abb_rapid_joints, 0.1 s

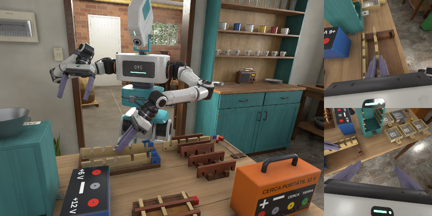R joints 74 48 -48 125 -116 108 62, 492 -215 231, 57 0 -82, 0 -100 0, 128. L joints 76 35 -79 78 -88 53 -21, 628 76 72, 32 -54 -78, -86 -51 0, 9. Torso joints 350. Base. Camera 1302 382 486, -93 -18 -31, -20 98 4
T_ROB_R: MoveAbsJ [74.4,47.5,-48.1,125.5,-116.5,107.7,61.6], vmax, fine, tool0;
T_ROB_R: g_MoveTo 128.0;
T_ROB_L: MoveAbsJ [76.2,34.8,-79.2,77.9,-88.1,53.2,-21.4], vmax, fine, tool0;
T_ROB_L: g_MoveTo 9.4;
Set_torso [350.4];
Set_base [0.0,0.0,0.0];

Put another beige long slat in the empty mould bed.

T_ROB_R: MoveAbsJ [74.4,47.5,-48.2,125.4,-116.5,107.7,61.6], vmax, fine, tool0;
T_ROB_L: MoveAbsJ [76.4,34.1,-79.9,77.1,-88.7,53.8,-21.1], vmax, fine, tool0;
T_ROB_L: g_MoveTo 0.4;
